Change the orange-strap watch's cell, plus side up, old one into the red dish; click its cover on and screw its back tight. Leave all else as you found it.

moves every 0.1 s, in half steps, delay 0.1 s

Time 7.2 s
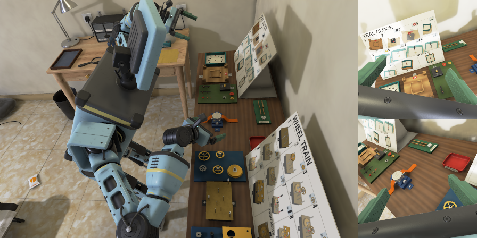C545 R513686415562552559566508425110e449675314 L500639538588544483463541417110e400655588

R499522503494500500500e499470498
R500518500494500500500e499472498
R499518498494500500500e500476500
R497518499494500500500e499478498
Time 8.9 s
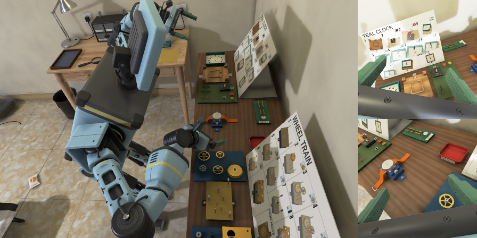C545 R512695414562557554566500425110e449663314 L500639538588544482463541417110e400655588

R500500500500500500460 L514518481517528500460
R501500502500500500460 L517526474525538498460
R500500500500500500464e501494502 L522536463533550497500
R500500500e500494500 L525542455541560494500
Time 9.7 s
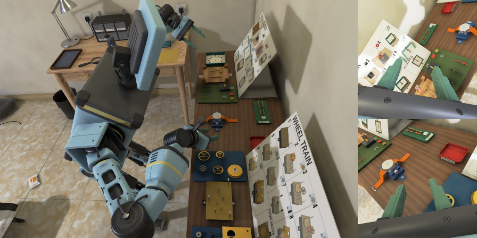C545 R512695414562557554566500425044e449662314 L508652523568555452431570482056e421662594

L519550445550566480500
L518548443549564478500
L517548441549564478500
L517550441549564478500
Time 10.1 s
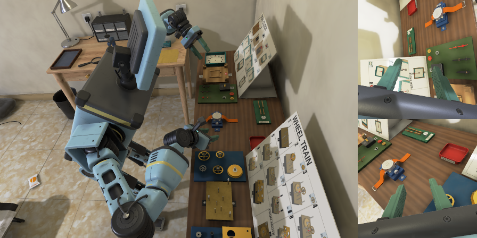C545 R512695414562557554566500425044e449662314 L512663511551565444448575541056e440665593

L515552440549564478500
L514550438549564478500e613522454
L512552435547566479500e609514443
L512552433549566482500
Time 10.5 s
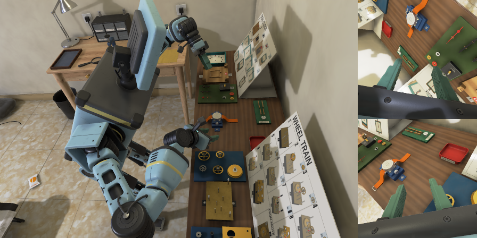C545 R512695414562557554566500425044e449662314 L515674498537578449491557582056e465670586

L509554432548566485500
L508554428548568489500
L507556426545568495500
L505556422545568499500
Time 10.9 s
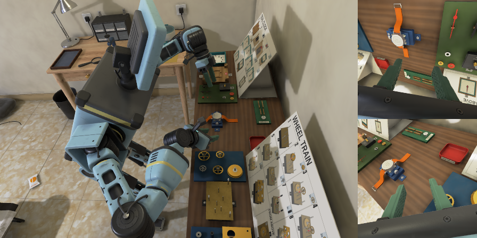C545 R512695414562557554566500425044e449662314 L517686483524590464541524588056e488673569

L502554419543568504500e572490391
L501552422538566508500e558472393
L501546433532556511500e541462410
L500538446526544511500e529472423
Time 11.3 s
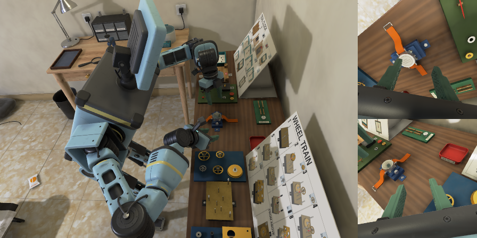C545 R512695414562557554566500425044e449662314 L518698466509599486580501559056e504671545

L500524461516532508500e518476443
L500516474509520505500e509478464
L502506488503508503500e503484486
R500500500 Le500492496
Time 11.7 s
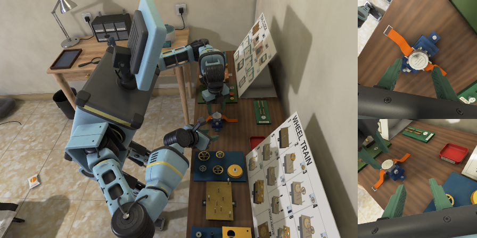C545 R512695414562557554566500425044e449662314 L518704457500600500593500537056e508665532

L500500500500500500500
hold
L500502500499500498496
L501506504
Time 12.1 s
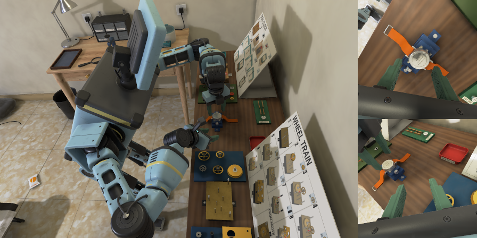C545 R512695414562557554566500425044e449662314 L518704457500600500593500536056e508664531

L503512507
L503520507
L501526504
L501524502
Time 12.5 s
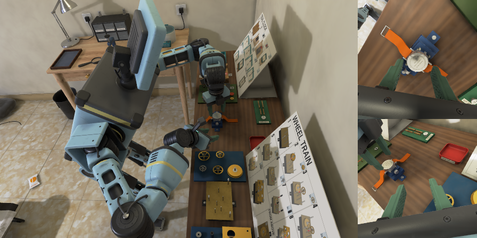C545 R512695414562557554566500425044e449662314 L519707458500600500593500536052e508666533

L500520500
L500512500
L500506500
hold
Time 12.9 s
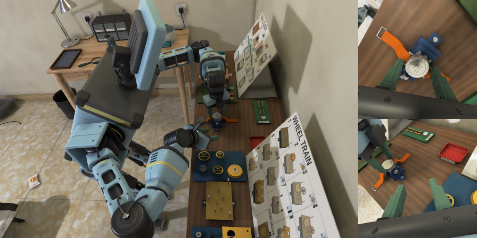C545 R512695414562557554566500425044e449662314 L519711458500600500593500536052e508668533

hold
L500500500500500500460
L500500500500500500460
L500500500500500500460
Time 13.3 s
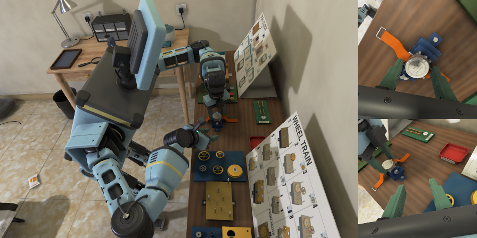C545 R512695414562557554566500425044e449662314 L519712458500600500593500536052e508668533

L500500500500500500490
L500500500500500500490
L500500500500500500490
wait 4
L500500500500470500500
L500500500500438500500
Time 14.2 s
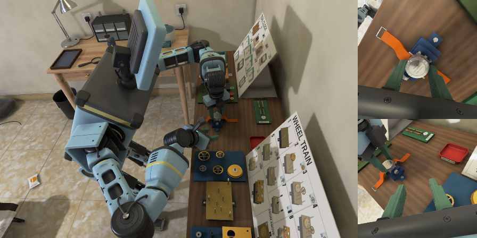C545 R512695414562557554566500425044e449662314 L519712458500600500592500538042e508668533

L500500500500414500500
L500500500500400500500e500492500
L500500500500394500500
L503500501499392498500
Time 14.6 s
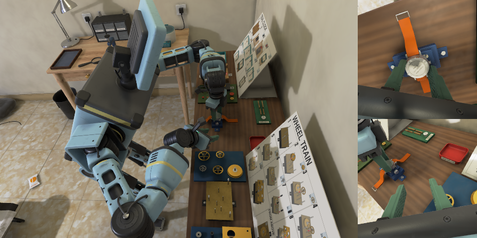C545 R512695414562557554566500425044e449662314 L519712458500600500549500587042e508668533

L503500501499392498500
L503500501500394500500e499492503
L501500502500394500500
L501500502501392497500
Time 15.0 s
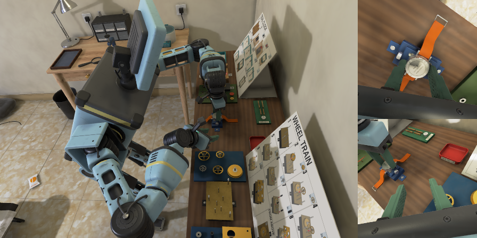C545 R512695414562557554566500425044e449662314 L519711458499600500471500596042e508667533

L501500502502392499500
L501500502500392500500e499494503
L501500502499392498500
L501500502502394499500
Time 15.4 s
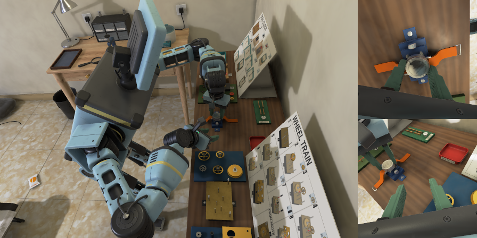C545 R512695414562557554566500425044e449662314 L519711458499600500410500545042e508666533

L501500502502394499500e499490503
L501500502501392497500
L501500502499392498500
L501500502499392498500
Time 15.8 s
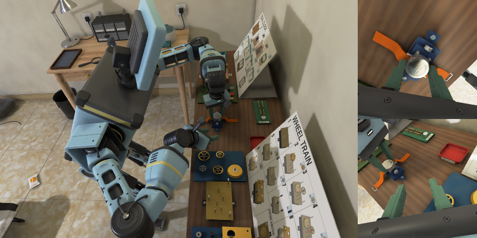C545 R512695414562557554566500425044e449662314 L519711458499600500406499466042e508664533

L501500502502392499500e499490503
L501500502502394499500
L501500502502394499500
L501500502502392499500
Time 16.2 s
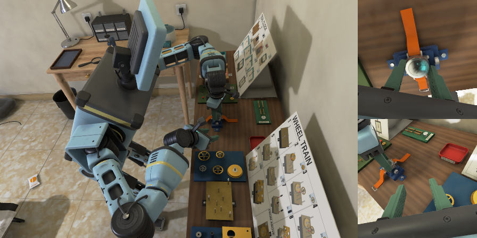C545 R512695414562557554566500425044e449662314 L519711458499600499459499409042e508663534

L501500502502392499500e498484501
L501500502502392499500
L501500502502394499500
L501500502502394499500
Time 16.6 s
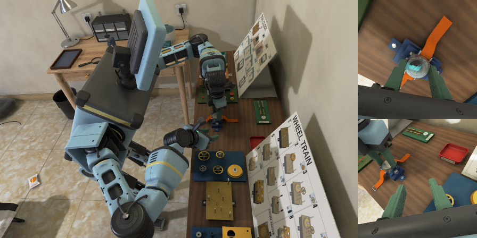C545 R512695414562557554566500425044e449662314 L519711458500600499538499408042e507661534

L500500500502392499500
L500500500502396499500e501488497
L500500500500416500500
L500500500500440500500
